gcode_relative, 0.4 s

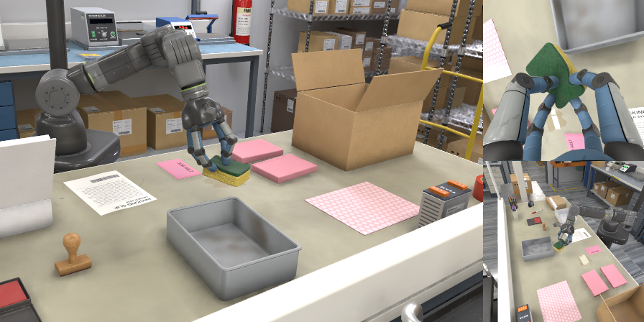R 542 -290 127, 38 -13 -92, -87 28 -40, 30, tips 0 -21 145, 25 -2 146, -1 24 146, -25 -2 146. Camera 727 -1353 571, -11 92 -38, 99 15 7

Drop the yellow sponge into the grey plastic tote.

G91 G1 X32.8 Y-90.7 Z-6.2 A-0.5 B-1.9 C-5.5 S15.1
